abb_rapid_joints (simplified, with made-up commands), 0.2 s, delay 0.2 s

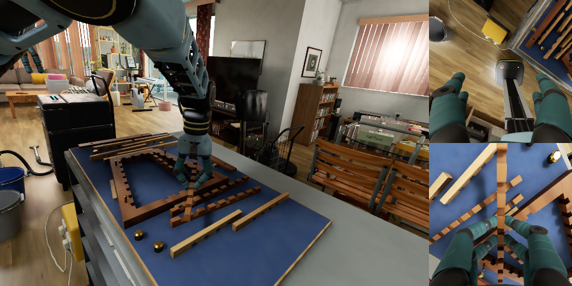R joints 40 116 -68 116 -81 60 74, 280 -516 85, -1 1 -100, -28 96 1, 6, tips 19 -10 131, 19 12 131, -19 11 131, -19 -11 131. L joints 119 47 -93 115 -65 98 -21, 385 143 308, 0 0 -100, 0 -100 0, 112, tips 19 66 131, 19 -66 131, -19 -66 131, -19 66 131. Torso joints 747. Base. Camera -172 -666 372, 91 21 -35, 25 -97 8
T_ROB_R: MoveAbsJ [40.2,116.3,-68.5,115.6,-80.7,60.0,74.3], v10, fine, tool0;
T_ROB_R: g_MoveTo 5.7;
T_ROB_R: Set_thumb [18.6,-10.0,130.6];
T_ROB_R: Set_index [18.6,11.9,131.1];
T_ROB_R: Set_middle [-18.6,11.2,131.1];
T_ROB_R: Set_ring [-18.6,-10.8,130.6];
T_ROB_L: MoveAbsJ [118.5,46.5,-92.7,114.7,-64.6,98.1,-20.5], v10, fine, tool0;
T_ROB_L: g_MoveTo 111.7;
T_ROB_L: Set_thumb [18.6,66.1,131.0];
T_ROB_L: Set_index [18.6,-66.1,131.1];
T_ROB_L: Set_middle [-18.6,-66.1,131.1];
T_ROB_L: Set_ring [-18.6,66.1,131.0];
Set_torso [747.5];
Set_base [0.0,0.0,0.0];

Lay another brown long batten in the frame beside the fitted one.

T_ROB_R: MoveAbsJ [38.9,104.5,-58.8,118.5,-87.8,68.3,70.1], v300, fine, tool0;
T_ROB_R: g_MoveTo 0.0;
T_ROB_R: Set_thumb [18.6,8.3,121.2];
T_ROB_R: Set_index [18.6,-15.4,115.5];
T_ROB_R: Set_middle [-18.6,-16.7,115.5];
T_ROB_R: Set_ring [-18.6,15.8,115.1];
Set_base [0.0,-0.1,0.0];
